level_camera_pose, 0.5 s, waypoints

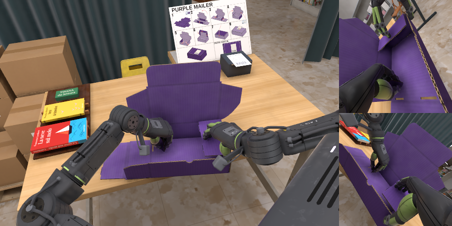R 106 577 505, -10 95 28, -43 -30 85, 83, tips 16 -3 124, 22 95 126, 4 95 125, -13 96 121, -28 96 107. L -68 635 580, -9 97 21, -91 0 -41, 0, tips 16 -43 124, 24 -56 126, 4 -52 125, -12 -50 120, -24 -50 108. Base. Camera 1461, -4 64 76, 100 6 0
R527644376490595528457470585083t500500500i500500500m500500500r500500500l500500500 L483659395491597521409500459000t500500500i500500500m500500500r500500500l500500500 B500500500

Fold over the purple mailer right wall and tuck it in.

R529649375492599512436485576080t499502501m499500500l500501500 L483663395490598518409498459000t503471485i496518492m501508496r500501499l497499500
